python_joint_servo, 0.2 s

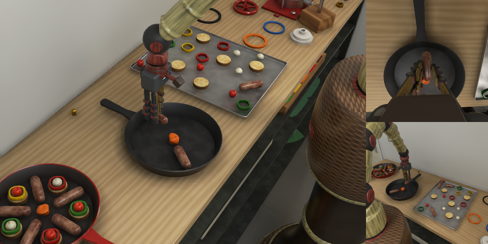R joints 1 40 32 71 -1 38 29, 689 -11 84, -1 -1 -100, -49 -87 1, 27. Torso joints 411. Base. Camera 620 1237 1226, -1 -73 -68, -100 -5 7
arm.servo_j([0.016, 0.694, 0.551, 1.233, -0.010, 0.669, 0.504])
arm.gripper.move(0.027)
torso.move(0.411)
base.move(0.000, 0.000, 0.000)

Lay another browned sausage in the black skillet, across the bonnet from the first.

arm.servo_j([0.004, 0.720, 0.549, 1.212, -0.003, 0.661, 0.506])
arm.gripper.move(0.023)
